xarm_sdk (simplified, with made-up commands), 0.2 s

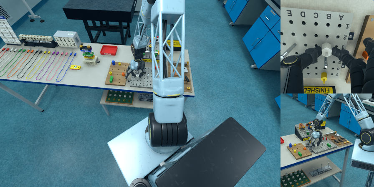R 596 -204 52, 2 3 -100, 62 79 4, 19, tips 0 -24 175, 30 95 176, 0 18 177, -30 94 176. Camera -3 165 875, 44 -29 -85, -55 -83 0
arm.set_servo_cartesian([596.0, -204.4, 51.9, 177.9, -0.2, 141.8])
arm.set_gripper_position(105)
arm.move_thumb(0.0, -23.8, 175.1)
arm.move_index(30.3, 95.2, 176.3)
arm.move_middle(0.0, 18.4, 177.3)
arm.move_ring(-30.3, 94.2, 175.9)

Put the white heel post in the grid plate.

arm.set_servo_cartesian([596.1, -204.6, 48.9, 178.0, -0.2, 141.8])
arm.set_gripper_position(23)
arm.move_thumb(0.0, -6.3, 168.2)
arm.move_index(30.3, 94.8, 176.4)
arm.move_middle(0.0, -7.9, 165.2)
arm.move_ring(-30.3, 94.3, 175.8)
